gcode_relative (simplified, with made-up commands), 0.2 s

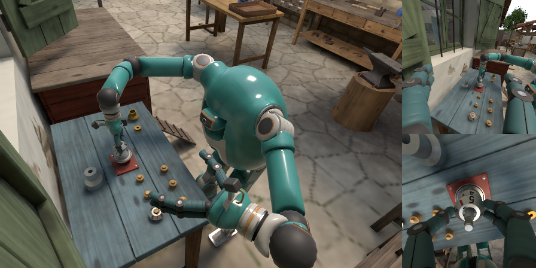R 511 -136 115, 0 3 -100, -24 -97 -3, 51, tips 0 -35 145, 12 34 146, -12 34 147. L 471 359 452, 35 -93 -7, -93 -36 2, 126, tips 0 75 145, 12 -74 147, -12 -74 147. Base. Camera 612 625 852, -41 -61 -68, -86 51 6

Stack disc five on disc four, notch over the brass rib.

T1 G91 G1 X0.1 Y0.0 Z-8.5 A0.0 B0.0 C-0.5 S36.8
